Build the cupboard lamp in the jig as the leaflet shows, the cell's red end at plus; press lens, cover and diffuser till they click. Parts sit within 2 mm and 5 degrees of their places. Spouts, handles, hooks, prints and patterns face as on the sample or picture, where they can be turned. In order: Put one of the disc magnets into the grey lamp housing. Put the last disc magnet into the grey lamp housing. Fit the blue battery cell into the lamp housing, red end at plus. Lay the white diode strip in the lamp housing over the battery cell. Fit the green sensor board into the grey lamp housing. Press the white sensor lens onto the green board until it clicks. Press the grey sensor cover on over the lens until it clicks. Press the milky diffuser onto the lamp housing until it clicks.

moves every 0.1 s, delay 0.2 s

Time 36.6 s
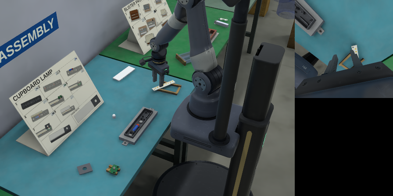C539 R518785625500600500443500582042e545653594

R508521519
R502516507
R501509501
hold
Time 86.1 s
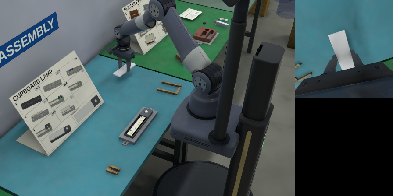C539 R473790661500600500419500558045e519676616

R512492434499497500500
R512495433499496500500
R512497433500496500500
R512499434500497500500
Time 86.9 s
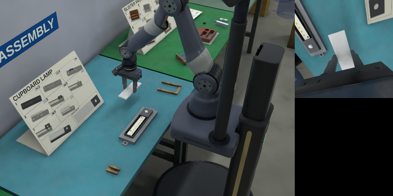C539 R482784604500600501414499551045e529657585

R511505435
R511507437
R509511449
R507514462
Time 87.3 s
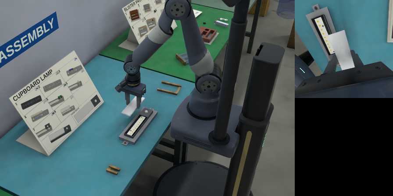C539 R487785576500600501412499547045e531655572

R503515479
R501513493
R500508500
hold
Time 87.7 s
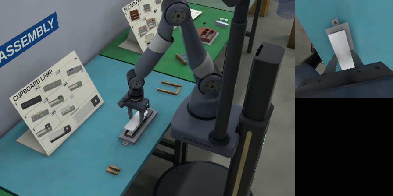C539 R490790559500600501412499547045e527656564

hold
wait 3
R500500502
hold
hold
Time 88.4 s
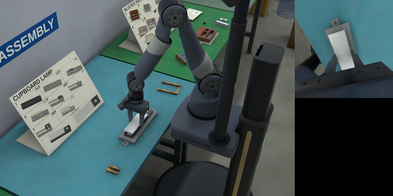C539 R490793559500600500412499547045e525658563

hold
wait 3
R501503501500499500500
R501507501
R501508501
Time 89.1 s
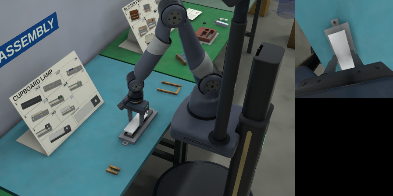C539 R489793559500600500412499547045e525658564

R500506501
R501504501
R501503500
R501502500
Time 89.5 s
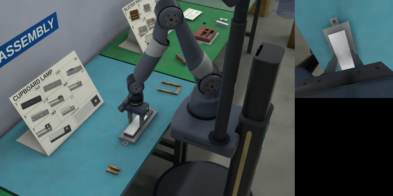C539 R489796560500600500412500547045e522659563

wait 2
R500503500
R500506500
R501508501
R501509501
R501509501
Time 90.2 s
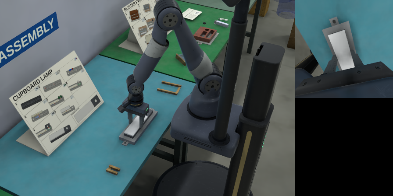C539 R489797560500600500412500547045e521660563

R501510500
hold
hold
R501504501
R501498501
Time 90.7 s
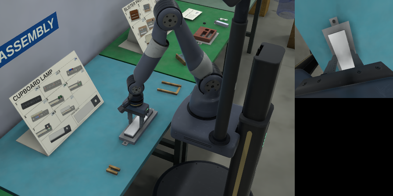C539 R489797560499600500412499547045e521660563

R501496501
hold
hold
hold
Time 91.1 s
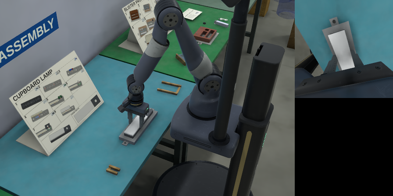C539 R489796560500600500412499547045e522660563

hold
R501501500
R501503500
hold
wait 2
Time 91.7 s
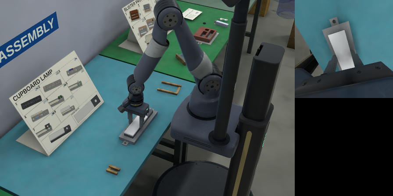C539 R489797559499600500412499547045e521660563

hold
R501500501500499500511
hold
R500500501500500500500
hold
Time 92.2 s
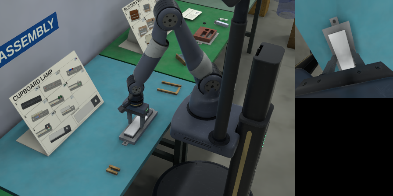C539 R490797560500600500411499546055e521660563

hold
R501499500
hold
hold
hold
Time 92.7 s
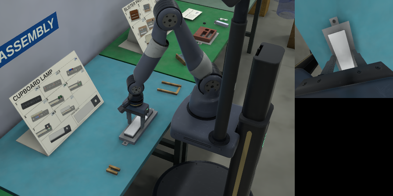C539 R489797560500600500411499546056e521660563

R500492501500500500540
R500483501500500500540
R501471500500500500539
R501463500
R501459500
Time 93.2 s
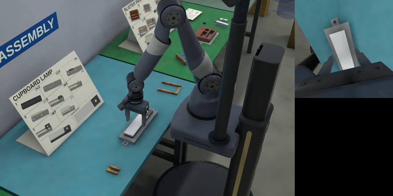C539 R489792560500600501411500546075e524658564

R500461501
R500470501
R501480501
R501491500
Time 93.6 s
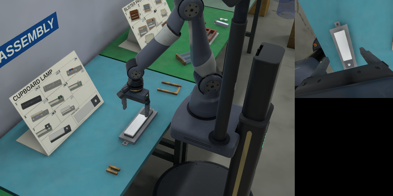C539 R489775560500600501411499546100e540651566

R500497500
hold
hold
hold
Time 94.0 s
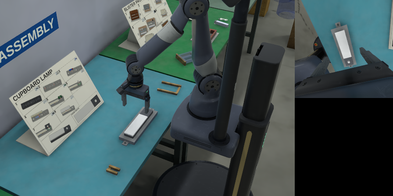C539 R489772559500600501411500546100e545650566

hold
hold
hold
hold
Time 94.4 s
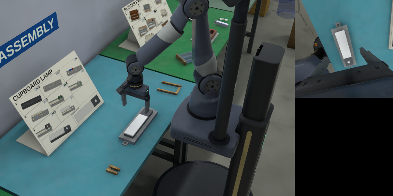C539 R489772559500600501411500546100e545650566

hold
hold
hold
hold
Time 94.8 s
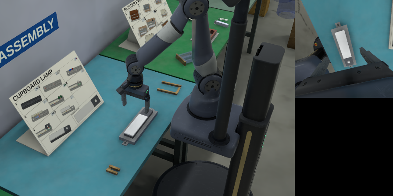C539 R489772559500600501411500546100e545650566

done
